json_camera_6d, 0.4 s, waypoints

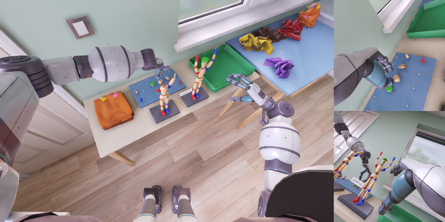R 357 -120 761, -66 -26 71, -38 -70 -60, 119, tips 21 -14 152, 30 130 154, 6 130 154. L -52 -237 908, 1 48 88, -15 87 -48, 21, tips 21 -37 153, 33 -78 155, 9 -79 154. Base. Camera 1507, 0 -47 -88
{"right": {"position": [0.357, -0.120, 0.761], "rotation": [-0.652, 0.664, -0.366, -0.376, -0.703, -0.604], "gripper": 0.119, "thumb": [0.021, -0.014, 0.152], "index": [0.030, 0.130, 0.154], "middle": [0.006, 0.130, 0.154]}, "left": {"position": [-0.052, -0.237, 0.908], "rotation": [0.988, 0.130, -0.078, -0.152, 0.866, -0.477], "gripper": 0.021, "thumb": [0.021, -0.037, 0.153], "index": [0.033, -0.078, 0.155], "middle": [0.009, -0.079, 0.154]}, "base": [0.000, 0.000, 0.000]}

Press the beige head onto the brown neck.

{"right": {"position": [0.357, -0.121, 0.760], "rotation": [-0.652, 0.663, -0.366, -0.376, -0.703, -0.604], "gripper": 0.119, "thumb": [0.021, -0.014, 0.152], "index": [0.030, 0.130, 0.154], "middle": [0.006, 0.130, 0.155]}, "left": {"position": [-0.052, -0.235, 0.912], "rotation": [0.989, 0.131, -0.072, -0.150, 0.871, -0.467], "gripper": 0.021, "thumb": [0.022, -0.038, 0.153], "index": [0.033, -0.078, 0.155], "middle": [0.009, -0.079, 0.155]}, "base": [0.000, 0.000, -0.001]}
